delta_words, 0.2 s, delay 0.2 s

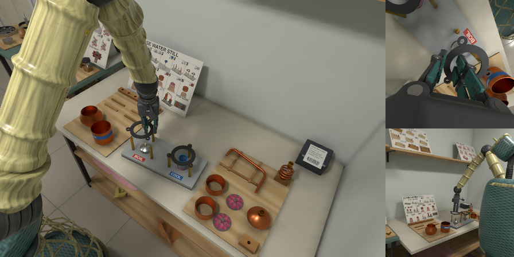R -141 757 725, -1 100 1, -100 -1 -5, 24. Base. Camera 913, 4 72 69, 100 -5 0

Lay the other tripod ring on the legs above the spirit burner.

R right 2 down 10 near 2 tipaway 0 close 11 B500500500
